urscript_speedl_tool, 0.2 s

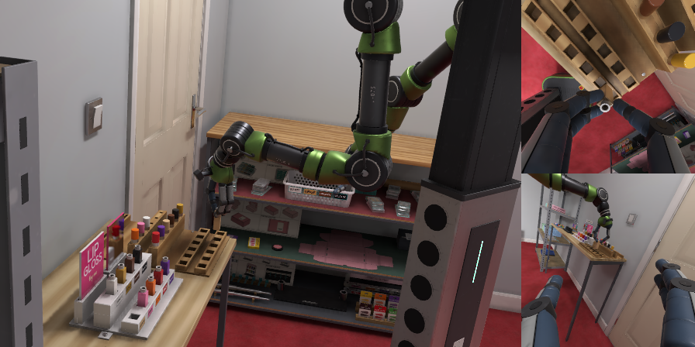R 270 592 1850, -77 -2 -63, -57 -43 70, 126, tips 0 -75 146, 12 74 147, -12 74 147. L -61 609 1512, 0 100 0, -57 0 82, 11, tips 0 15 144, 12 -14 146, -12 -12 146. Base. Camera 705, 3 31 95, 100 -10 0

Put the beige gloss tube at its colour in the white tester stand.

speedl(in_tool([0.000, 0.000, 0.000, 0.00, 0.00, 0.00]), a=5) # right
rq_move(0) # right
set_thumb([0.000, 0.000, 0.000]) # right
set_index([0.000, 0.000, 0.000]) # right
set_middle([0.000, 0.000, 0.000]) # right
speedl(in_tool([0.187, -0.151, -0.032, 0.00, 0.00, 0.00]), a=5) # left
rq_move(255) # left
set_thumb([0.000, -0.009, -0.004]) # left
set_index([0.000, 0.000, 0.000]) # left
set_middle([0.000, 0.000, 0.000]) # left
set_base([0.000, 0.000, 0.00])
